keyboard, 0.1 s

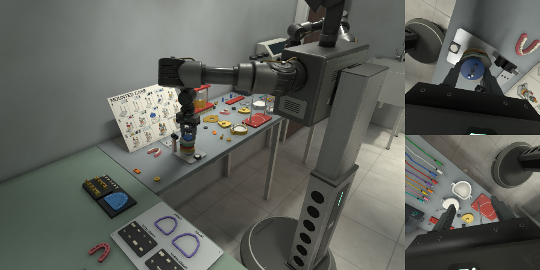R 529 504 1581, 0 100 0, 12 0 -99, 81. L -70 643 1108, 0 100 0, -87 0 49, 51. Base. Camera 755, 0 50 87, 100 0 0

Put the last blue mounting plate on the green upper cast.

L> r1 z11
